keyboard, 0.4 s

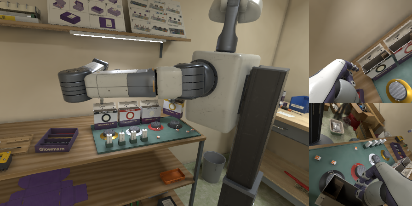R 166 383 1251, 7 99 11, -54 13 -83, 0, tips 15 41 124, 23 52 125, 6 53 125, -10 43 56, -22 42 51. L -288 313 966, 0 100 0, 42 0 -91, 72, tips 15 12 123, 15 -105 124, 6 -43 75, -10 -40 66, -21 -39 60. Camera 564, 2 31 95, 100 -7 0

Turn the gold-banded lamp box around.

R> d4 f11 w13 q29
